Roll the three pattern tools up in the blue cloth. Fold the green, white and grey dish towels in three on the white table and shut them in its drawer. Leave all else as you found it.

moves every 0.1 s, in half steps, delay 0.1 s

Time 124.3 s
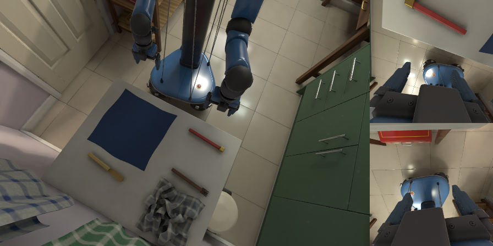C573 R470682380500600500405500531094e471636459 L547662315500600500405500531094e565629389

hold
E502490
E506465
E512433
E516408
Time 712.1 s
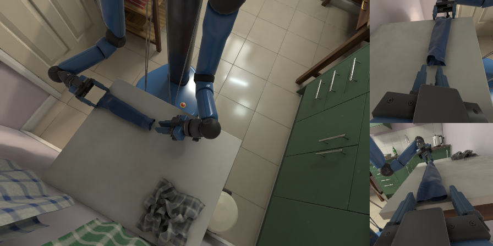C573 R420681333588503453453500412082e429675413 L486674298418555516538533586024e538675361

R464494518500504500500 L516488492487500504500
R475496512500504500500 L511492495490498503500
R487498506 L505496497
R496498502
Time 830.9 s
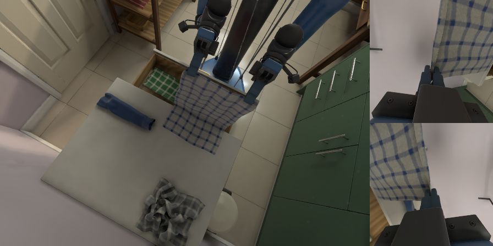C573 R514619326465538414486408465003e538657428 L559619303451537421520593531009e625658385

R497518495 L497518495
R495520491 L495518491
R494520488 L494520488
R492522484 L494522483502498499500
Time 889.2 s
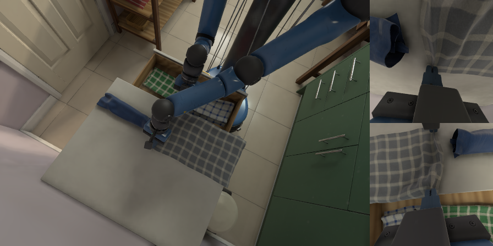C573 R509675323479585451408500539002e541671415 L481682280480592468585500447003e564620334

R503490501 L510474497
R503488501500498500500 L514474493498498501500
R504484498496496502500 L517470489496496502500
R505480497497496504500 L523470488496496505500
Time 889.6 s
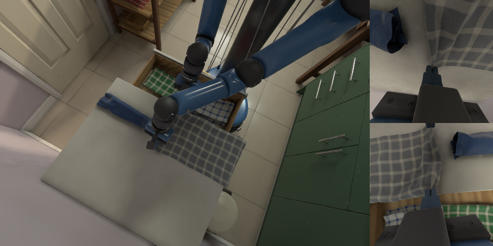C573 R509673323480585451407500538002e540671413 L484676278479592467586500448003e567624334

R507478496498494505500 L525468487494496505500
R507476496498494505500 L527470486496494505500
R507478496497494504500 L524470485496494505500
R505482497497494504500 L521476489496496505500
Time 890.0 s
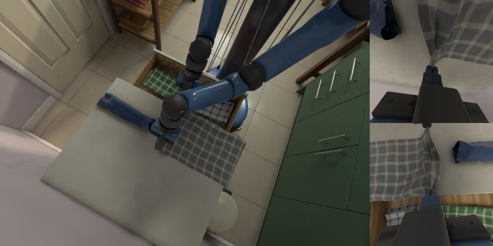C573 R511668322479583448406497534002e540671411 L489669276477590463587502452003e571631335

R504488498 L514484493497498504500
R502494499 L507492496
hold
hold
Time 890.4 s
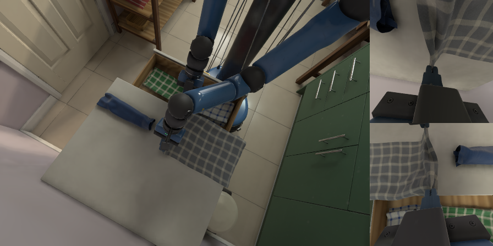C573 R512665322479582447405496532002e539671410 L492666274476589461588503453003e574634335

hold
hold
hold
L498498501
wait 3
R499490498498496505500 L507492496499496503500
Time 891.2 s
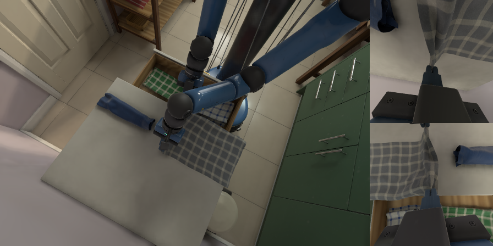C573 R511666322479582447405496532002e539671410 L491666274476589461588503453003e573634335

R497480495497490508500 L516482492499490507500
R495472491497486513500 L524470485497484513500
R494464488497482515500 L531464482497482515500
R495460487496480518500 L533462481497480515500
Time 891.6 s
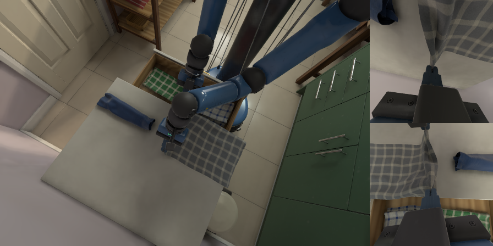C573 R511662320477580445404491526002e539670408 L494662272474587458591507459003e576636335

R494462488496480518500 L532462479498480514500
R494462488495480516500 L532460479497480515500
R494462488497482515500 L533462481497480515500
R494462488497482517500 L531462482497480517500
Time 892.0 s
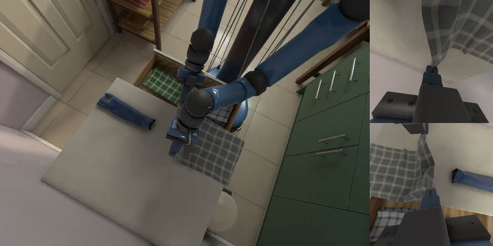C573 R509653318477575438403479512002e538670404 L502653268470583452594518472003e580640334

R493462486496480518500 L531460482497480517500
R492462484496480518500 L531460482498480514500
R492462484496482518500 L531460482498480514500
R491460482496484518500 L528460484498482519500
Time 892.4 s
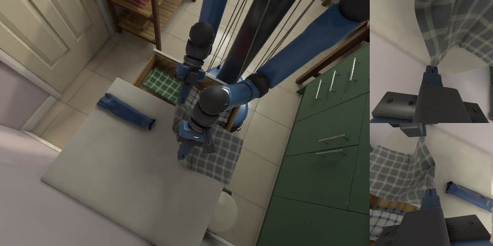C573 R508646315476571434405468500002e535668398 L508646264468578446595528485002e583643333

R488458481497486520500 L525462487498484521500
R486458478498486521500 L525462487498484521500
R485460476498486521500 L525462487499484521500
R485460476495486521500 L523460488499484521500
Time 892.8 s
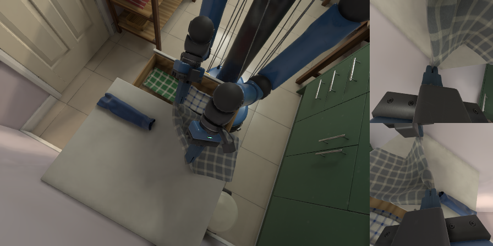C573 R505636310474565428413452488002e533666391 L515636261464572440590544499002e586644332

R487460475495486521500 L523460488498484519500
R487460475498486521500 L523460488498484519500
R485458476498488521500 L524458490498486521500
R485458476495486521500 L524458490498486521500
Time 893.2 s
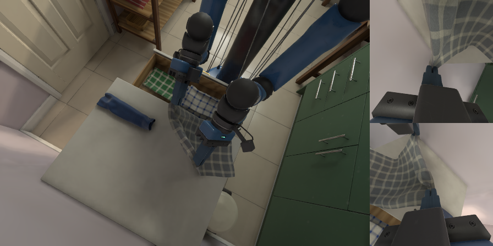C573 R502627304472559424423439481002e530663384 L520627258461566435582557509002e588645331

R486460473495486521500 L523460488499484521500
R486460473498486521500 L521458489499484521500
R487460475498486521500 L519456493499484521500
R486456473498488521500 L517456494499486521500
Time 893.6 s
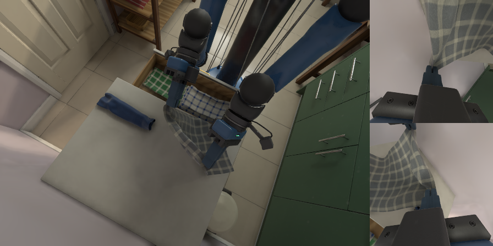C573 R499618298472552419437427475002e527660378 L525618255459558430570570517002e589645329

R485452470498488521500 L517456494498488523500
R484452468498488521500 L515454494499488525500
R485452467498490523500 L513454495500488522500
R485452467498490523500 L512454496500490522500
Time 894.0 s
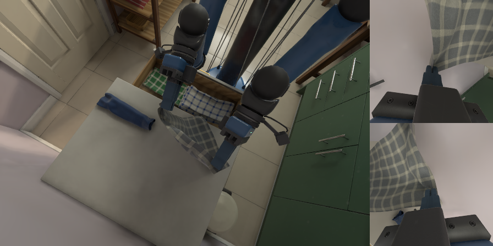C573 R495608292472546416452417471002e523654370 L529608254457551425554581523003e589644328

R485452467498488521500 L512454496501490524500
R484454468498488521500 L513452498499488525500
R484452468498490523500 L511452499498488523500
R485452467498490523500 L511454499500490522500
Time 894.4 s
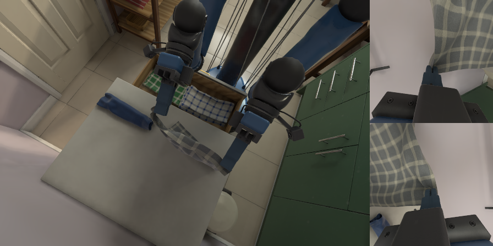C573 R492598284472540413470410468002e520648363 L532598253455543422537589527003e588642326

R486454469498488521500 L510454497500490522500
R489462474497490517500 L510462497500490518500
R491472482497494513500 L506474499500494513500
R496486493499498507500 L503486501499498507500
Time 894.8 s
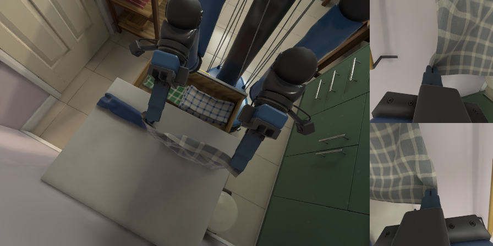C573 R489588277473535410487406467002e516641357 L534588253455536418520593530003e586639324

hold
hold
R500500500
R500500500
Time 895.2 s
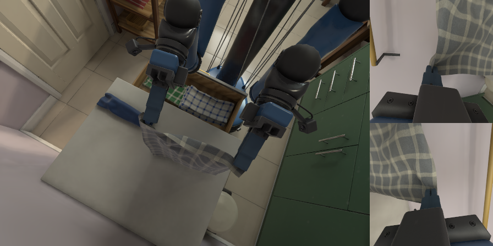C573 R488586276472534410490406468002e516640357 L534587253455534418516594530003e586639324

R500498500 L500498500
R501488502e500488500 L500488500e500488500
R501472502e498472501 L501470502e500472500
R501458502e499460498 L501458502e497458499
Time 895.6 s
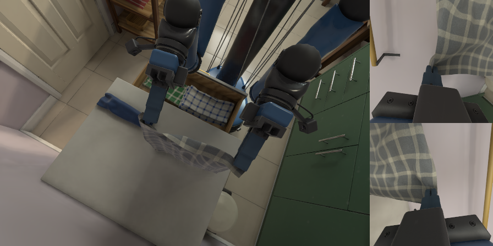C573 R488586276472534410490406468002e516639356 L534586253455534418517594530003e586638324

R501454502e498456496 L501454502e496456497
R500458500e499458498 L501458502e497458499
R500468500e500466504 L500468500e504466503
Re501482506 L500486500e505482504
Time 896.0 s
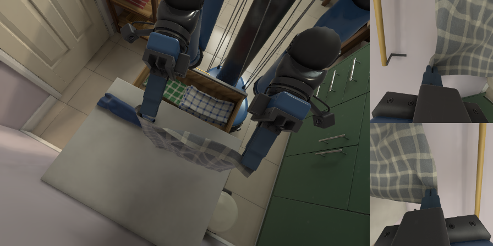C573 R488576276472534410490406468002e516630356 L534576253455534418517594530003e586629323

hold
hold
R500496500
hold
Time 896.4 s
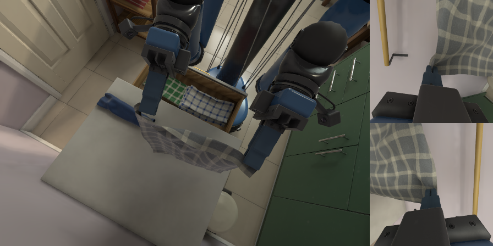C573 R488574276473534410490406468002e516628357 L534574253455534418517594530003e586627324

hold
B498500500
B488500500
B472500500
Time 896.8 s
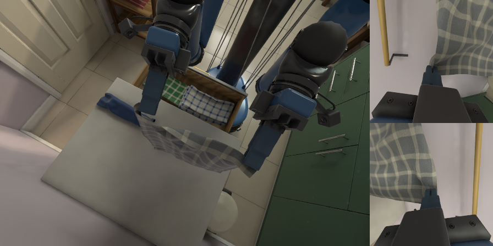C573 R488574276472534410490406468002e516628357 L534574253455534418517594530003e586627324

B460500500
B457500500
B465499499
B481499499
